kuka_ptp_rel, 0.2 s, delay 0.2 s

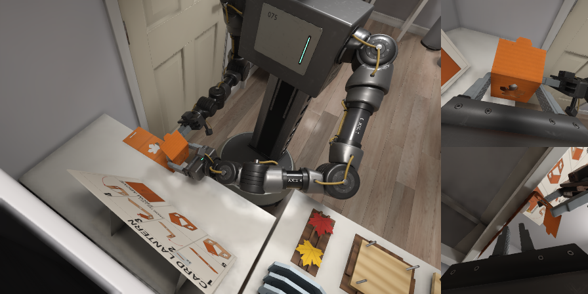R joints -17 0 -14 113 5 -6 33, 495 -158 811, 99 15 0, -12 79 60, 20. L joints 54 22 -70 86 -32 8 -129, 564 -64 860, 13 -93 -34, -99 -14 0, 89. Torso joints 692. Base. Camera 875 316 1592, -48 -33 -81, -65 76 7

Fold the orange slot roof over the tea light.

R: PTP_REL {A1 0.11, A2 1.24, A3 2.39, A4 -0.30, A5 -1.92, A6 0.39, A7 10.12}
L: GRIP(86.8)
